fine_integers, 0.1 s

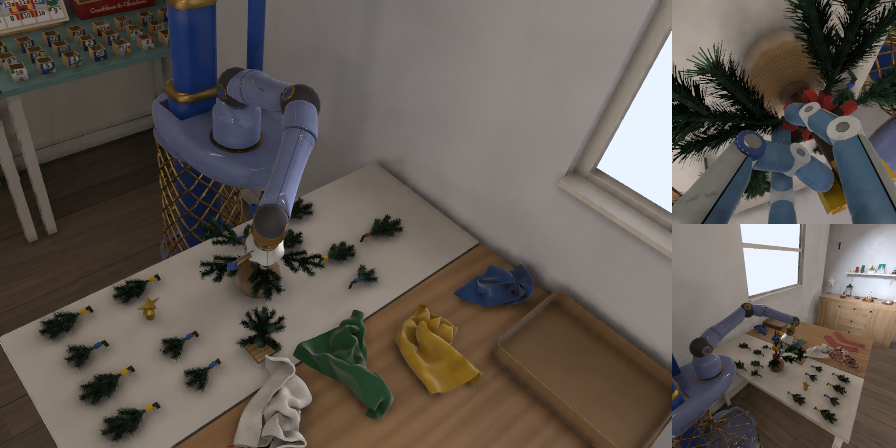R 487 -225 135, -34 21 -92, -80 46 40, 18, tips 0 29 101, 10 3 148, -11 3 148. Base. Camera 1249 -849 1211, -48 55 -68, 67 74 13
48719,-22530,13511,14502,-25100,-5336,1772,0,2860,10101,1016,331,14762,-1087,308,14818,0,0,0

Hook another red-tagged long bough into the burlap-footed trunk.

48698,-22504,13504,14514,-25098,-5328,202,0,2860,10221,-382,190,14112,269,66,14260,4,5,-1
